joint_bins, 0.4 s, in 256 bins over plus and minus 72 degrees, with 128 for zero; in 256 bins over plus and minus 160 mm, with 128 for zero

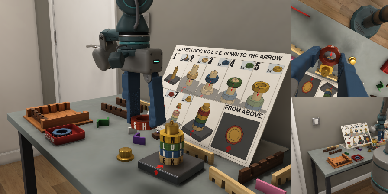R joints 7 34 115 -1 31 -42, 514 -63 144, 0 -1 -100, -59 81 -1, 53. Torso joints 255. Base. Camera 421 -677 340, 18 95 -24, 98 -19 0

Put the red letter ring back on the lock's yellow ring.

120 136 109 128 139 136 125 128 128 128 128
